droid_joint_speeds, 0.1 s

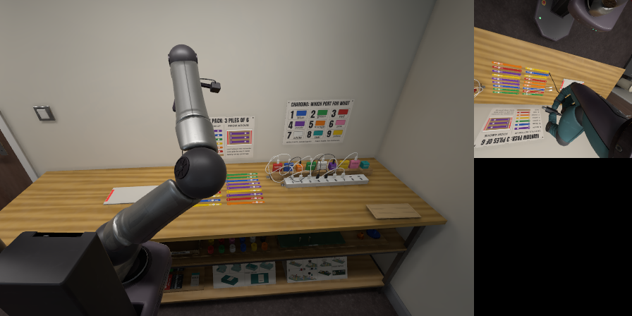R joints 96 46 124 84 138 -91 38, 459 -171 542, 86 -15 -49, -40 40 -82, 0, tips 18 36 106, 19 57 107, 7 45 63, -10 44 55, -22 42 51. Torso joints 719. Base. Camera -315 -326 823, 85 1 -52, 1 -100 0

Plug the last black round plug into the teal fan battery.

[-0.03, 0.00, -0.03, 0.02, -0.01, 0.04, 0.02, 1.00, 0.000, 0.000, 0.000, 0.000, 0.000, 0.000, 0.000, 0.000, 0.000, 0.000, 0.000, 0.000, 0.000, 0.000, 0.000, 0.000, 0.000, 0.000, 0.00]
